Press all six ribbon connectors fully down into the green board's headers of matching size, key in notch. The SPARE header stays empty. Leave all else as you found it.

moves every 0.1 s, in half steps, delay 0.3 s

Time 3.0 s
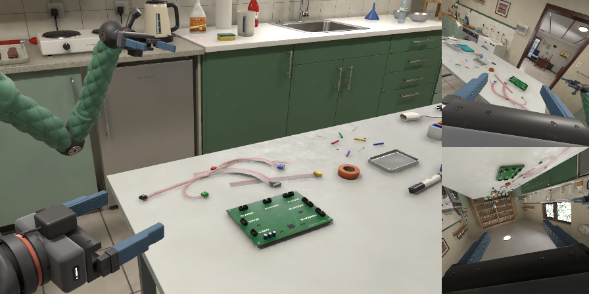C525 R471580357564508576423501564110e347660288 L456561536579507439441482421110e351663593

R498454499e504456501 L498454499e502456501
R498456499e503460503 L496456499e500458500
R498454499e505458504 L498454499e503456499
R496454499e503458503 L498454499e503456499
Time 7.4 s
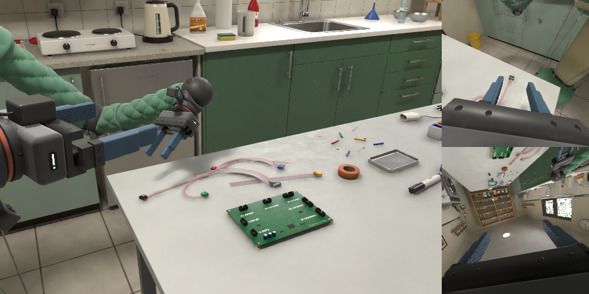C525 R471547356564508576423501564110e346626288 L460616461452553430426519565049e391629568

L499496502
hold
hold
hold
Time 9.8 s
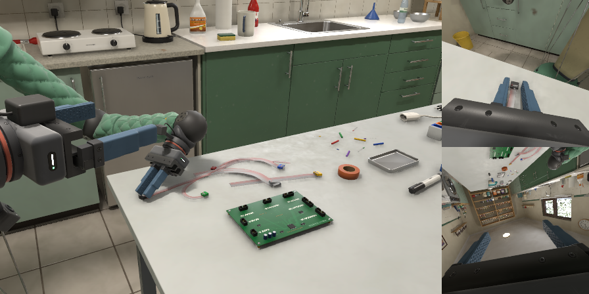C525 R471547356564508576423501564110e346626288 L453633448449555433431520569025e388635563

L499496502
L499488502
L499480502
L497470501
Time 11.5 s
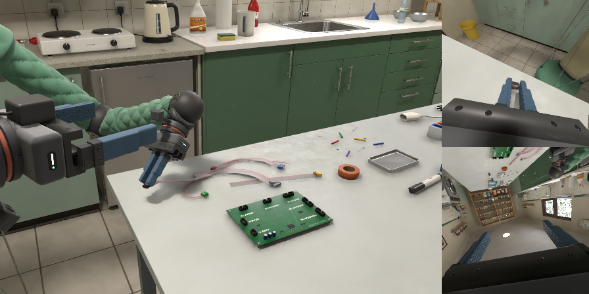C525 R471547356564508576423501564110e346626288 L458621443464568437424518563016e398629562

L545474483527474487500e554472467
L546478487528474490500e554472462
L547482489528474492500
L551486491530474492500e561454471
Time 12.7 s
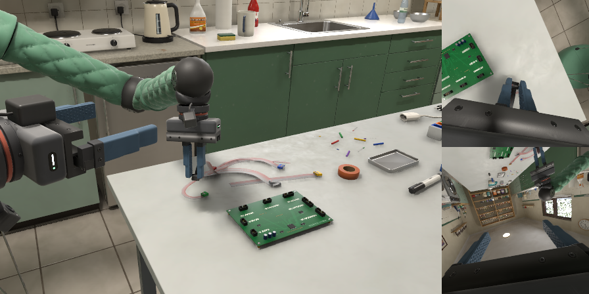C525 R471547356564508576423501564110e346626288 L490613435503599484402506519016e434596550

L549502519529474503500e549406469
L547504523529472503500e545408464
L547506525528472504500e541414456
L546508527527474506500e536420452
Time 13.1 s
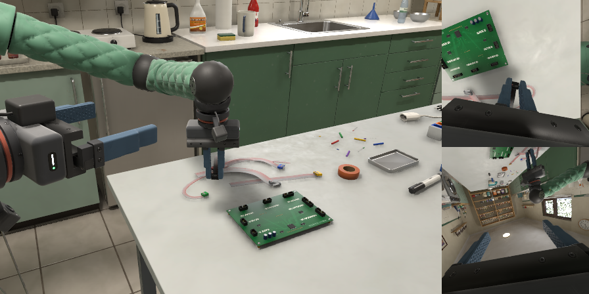C525 R471547356564508576423501564110e346626288 L501614438502600506400502501016e445575546

L544510528527474506500e535426442
L545512524527472508500e534426429
L545516522527472508500e532436418
L543520517526474510500e526450408
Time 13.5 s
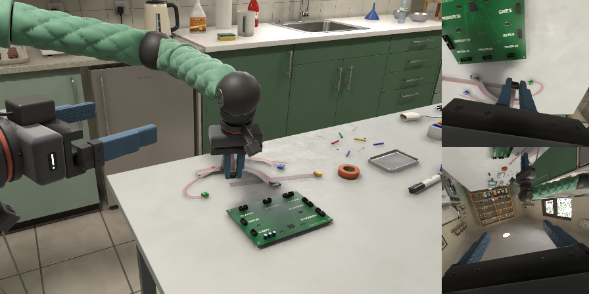C525 R471547356564508576423501564110e346626288 L510616442496597524401500484016e451561541

L540526512524474510500e524462396
L543532497522478509500e519476376
L544534480517482507500e513488364
L537526468510490503500e508498373
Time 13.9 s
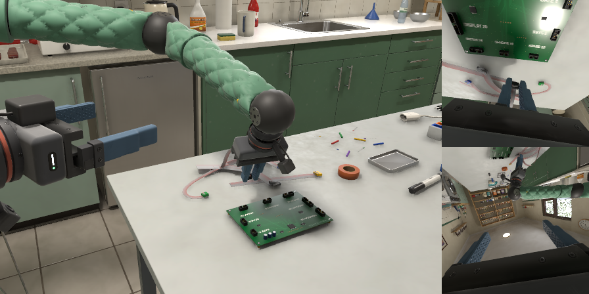C525 R471547356564508576423501564110e346626288 L520621447481589542408498462016e458545522

L524512470e504508407
L510506482
R496494505
L499496502500500500500
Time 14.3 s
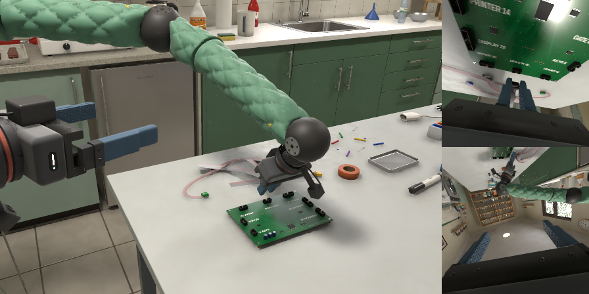C525 R471547356564508576423501564110e346626288 L529627443472583549413499451016e460541502

L497498501
hold
hold
L497496501
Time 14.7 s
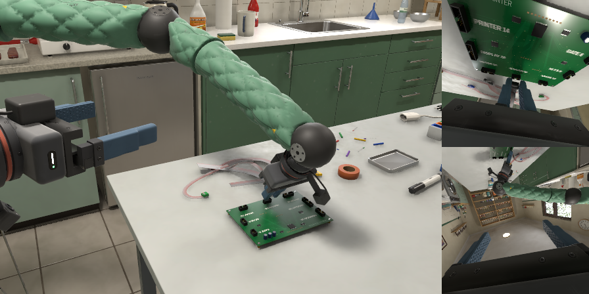C525 R471546356564508576423501564110e346626288 L530628441473583549412499452016e460542500

hold
R497496503
L497496501
hold
hold
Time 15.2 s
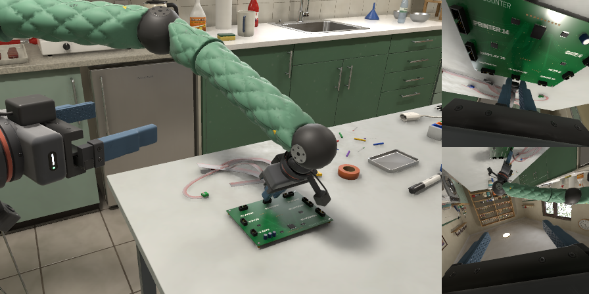C525 R471547356564508576423501564110e346626288 L530628441472583549412499452016e460542500

hold
L497498503494500494500
L497500503487500488500
L498500506484500483500
L499502504484500483500
L499504502
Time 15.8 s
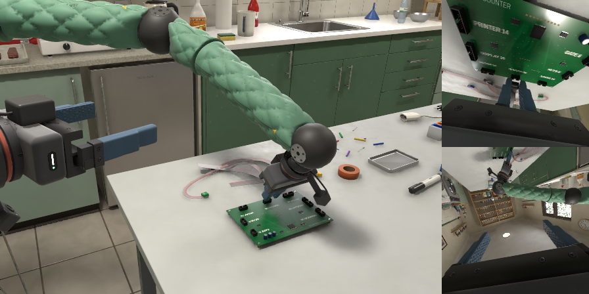C525 R471547356564508577423501564110e346626288 L530628441475585547412501452016e460541505

L499506502495500496500
L498506499
L499502502
L499502504
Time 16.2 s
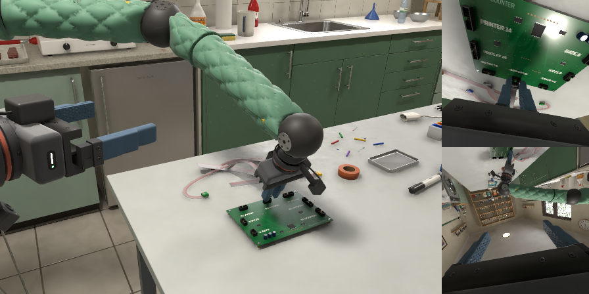C525 R471546356564508576423501564110e346626288 L530629441483590539413505452016e459540511

hold
hold
hold
L499498504
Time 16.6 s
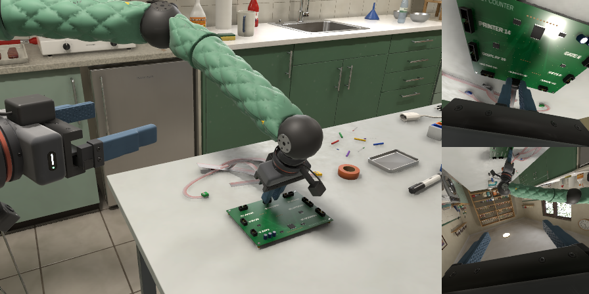C525 R471547356564508576423501564110e346626288 L530630441483591539413504452016e459540511

hold
L497498503
L495498503500500500500
L494498505499500502500
L494498505499500504500
L496498505496500505500
L497498503498500506500
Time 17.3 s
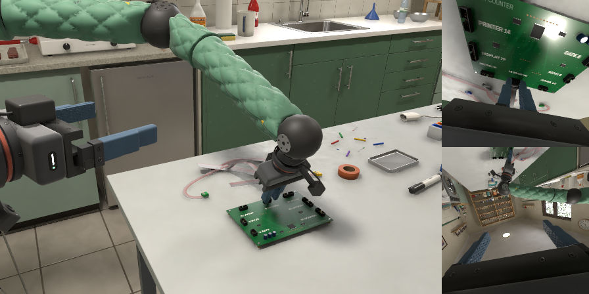C525 R471547356564508576423501564110e346626288 L530630441483591539413504452016e459540511

L497500503506500508500
L497500501515500511500
L500502500517500512500
L500502500514500509500
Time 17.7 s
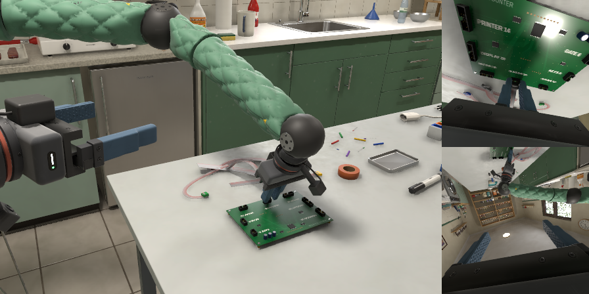C525 R471546356564508576423501564110e346626288 L530630441479590539412500452016e459541510

L497502501
L497502501504500501500
L497502503500500500500
hold
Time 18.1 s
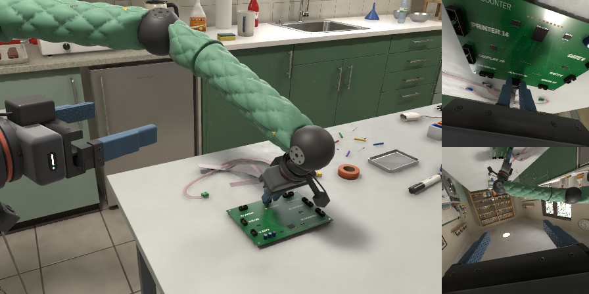C525 R471547356564508577423501564110e346626288 L530630441473584548413500451016e459543501

hold
L497506503
L497508503
L497510503
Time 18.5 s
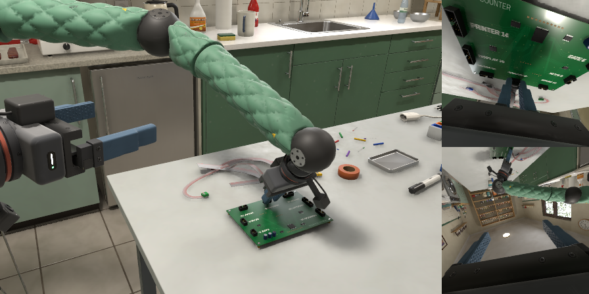C525 R471547356564508576423501564110e346626288 L530630441473583548413500451016e459543500

L497512503
L497514503
L497516503
L497518503
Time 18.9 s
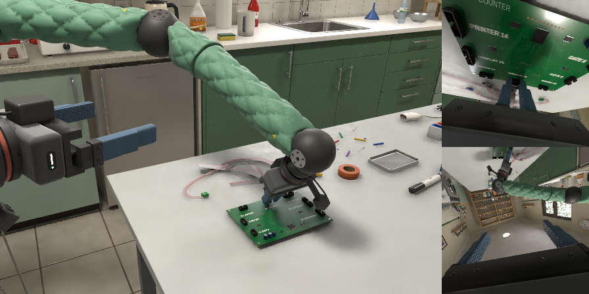C525 R471547356564508576423501564110e346626288 L530631441472583549413500451016e459544499

L497516503
hold
hold
L497510503
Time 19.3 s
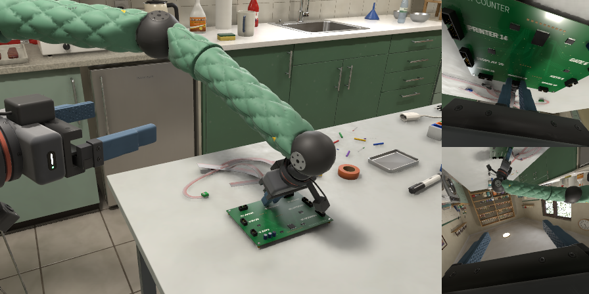C525 R471546356564508576423501564110e346626288 L530632441472583549413500451016e459545499

L497506503
L497502503
L497498503
hold
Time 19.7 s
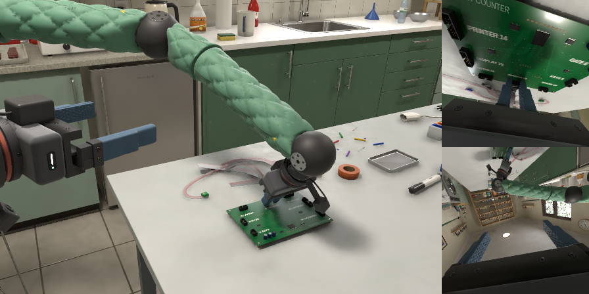C525 R471547356564508576423501564110e346626288 L530632441472583549413500451016e459545498

hold
L497498503498500499510
L497498503498500499509
hold
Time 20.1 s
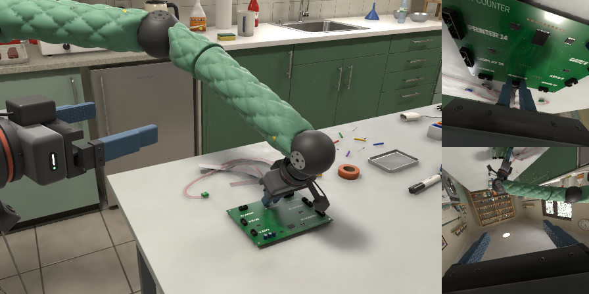C525 R471547356564508576423501564110e346626288 L530632441473583548413499451016e459544500

L497496501
L501478498497502497500
L505448491493506496500
L506426495486510491500
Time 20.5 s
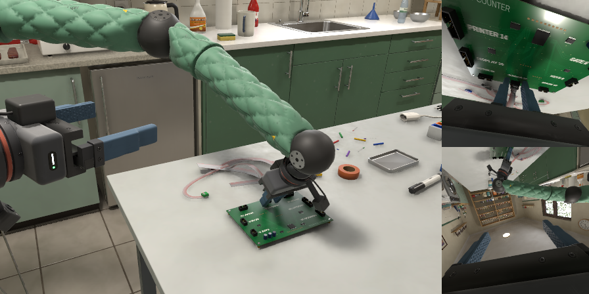C525 R471547356564508576423501564110e346626288 L530632441473584548413499451025e459544501

L500420508476514489500
R500510519497502501487 L491428529471516487500
R504536547492506504500 L485442548468516488500
R506558569487510507475 L483458562466518487500
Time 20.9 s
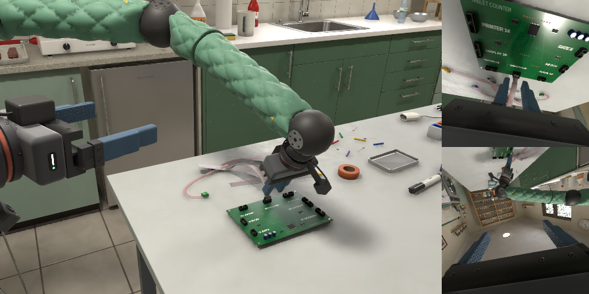C525 R471547356564508577423501564110e346626288 L531621440479588543410500456025e460538505

R509570580485510508500e509520524 L480466571466518489500
R508572584485510508485 L475472574466518489500
R508572582487510509500 L476478572467518492500
R506572581486512510484 L477482575466518494503
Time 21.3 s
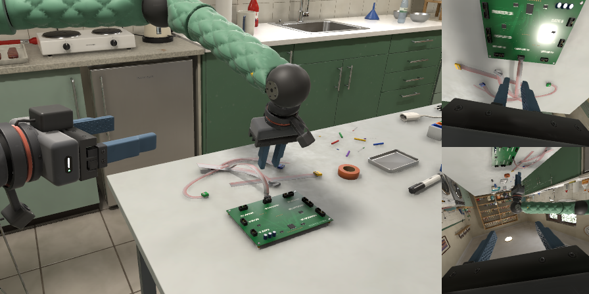C525 R472558368568516572427503568081e346628290 L528610452494598520405500470025e454529539

R508572584484512510500 L477484575466518494500
R507572586484510510485 L476486578464518495500
R508570584487510509500 L477486575466516496500e441528595
R508570584486510510500 L476488576465516498500e439526588
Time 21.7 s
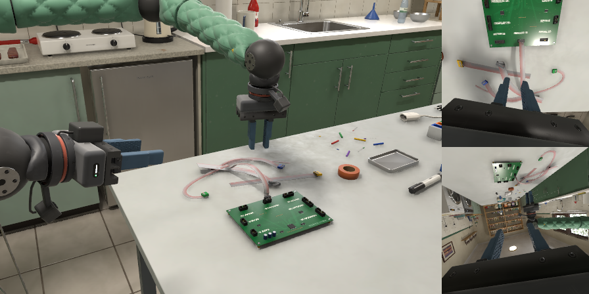C525 R474574386572528564432506573050e349634299 L523606467501600497401500483025e443531566

R508572584486510510500 L477488575465518498500
R508570584486510510500 L477488575465518500500
R506568583486510510500 L476490572465518500500
R508566584486510510497 L476490572466518502500
